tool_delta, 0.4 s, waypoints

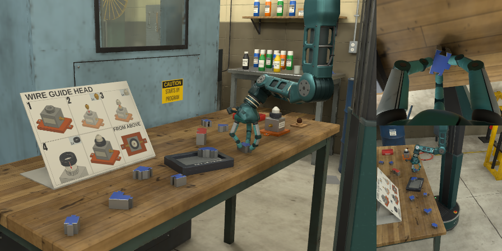R 229 433 1509, 1 100 0, 98 -1 19, 36, tips 0 -23 150, 24 14 152, -25 14 152. Base. Camera 460, 0 23 97, 100 -2 0

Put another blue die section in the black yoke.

R505499480500501499485t500518492i468484481m534483480 B500500500
